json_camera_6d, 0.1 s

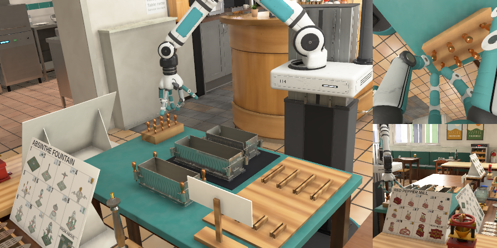R -55 -74 1672, 9 93 37, -78 -17 61, 24, tips 0 -20 146, 113 -37 129, 12 16 147, -12 16 147, -113 -37 129. Base. Camera 1497, -9 -93 -37
{"arm": {"position": [-0.055, -0.074, 1.672], "rotation": [-0.625, 0.337, -0.704, -0.776, -0.167, 0.609], "gripper": 0.024, "thumb": [0.000, -0.020, 0.146], "index": [0.113, -0.037, 0.129], "middle": [0.012, 0.016, 0.147], "ring": [-0.012, 0.016, 0.147], "little": [-0.113, -0.037, 0.129]}, "base": [0.000, 0.000, 0.000]}

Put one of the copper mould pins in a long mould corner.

{"arm": {"position": [-0.052, -0.064, 1.676], "rotation": [-0.625, 0.337, -0.704, -0.775, -0.167, 0.609], "gripper": 0.024, "thumb": [0.000, -0.020, 0.147], "index": [0.113, -0.037, 0.129], "middle": [0.012, 0.016, 0.147], "ring": [-0.012, 0.016, 0.147], "little": [-0.112, -0.036, 0.129]}, "base": [0.000, 0.000, 0.000]}
